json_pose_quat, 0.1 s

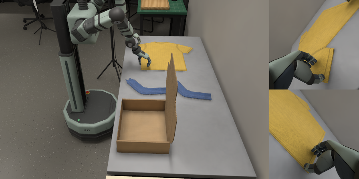R 478 -153 813, 0 1 -100, 100 -1 0, 40, tips 12 13 104, 18 66 105, 3 66 105, -10 66 102. L 399 145 815, -1 0 -100, -100 0 1, 40, tips 13 -13 104, 18 -66 105, 3 -66 105, -10 -66 102. Base. Camera 458 -1559 1702, -3 78 -63, 100 3 0
{"right": {"position": [0.478, -0.153, 0.813], "rotation": [0.004, -0.710, -0.704, -0.002], "gripper": 0.040, "thumb": [0.012, 0.013, 0.104], "index": [0.018, 0.066, 0.105], "middle": [0.003, 0.066, 0.105], "ring": [-0.010, 0.066, 0.102]}, "left": {"position": [0.399, 0.145, 0.815], "rotation": [0.004, 0.707, -0.707, -0.004], "gripper": 0.040, "thumb": [0.013, -0.013, 0.104], "index": [0.018, -0.066, 0.105], "middle": [0.003, -0.066, 0.105], "ring": [-0.010, -0.066, 0.102]}, "base": [0.000, 0.000, 0.000]}

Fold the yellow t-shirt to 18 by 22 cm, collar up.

{"right": {"position": [0.478, -0.152, 0.810], "gripper": 0.039, "thumb": [0.013, 0.014, 0.104], "index": [0.018, 0.065, 0.105], "ring": [-0.010, 0.067, 0.102]}, "left": {"position": [0.399, 0.146, 0.812], "thumb": [0.012, -0.013, 0.105], "ring": [-0.010, -0.067, 0.102]}}
